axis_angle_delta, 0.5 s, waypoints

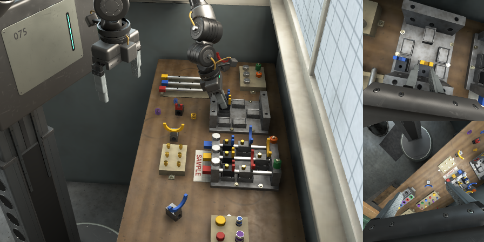R 313 43 405, 0 0 -100, 0 100 0, 110. L 354 522 67, 35 19 -92, 47 -88 0, 25. Base. Camera 875 -577 964, -42 65 -63, 84 54 0

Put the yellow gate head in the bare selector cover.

right position: -0.1 0.0 0.0
left position: -0.2 0.0 -0.2; rotation: 0.66 0.15 0.73 0.2; gripper: 0.0
base: 0.0 0.0 0.0
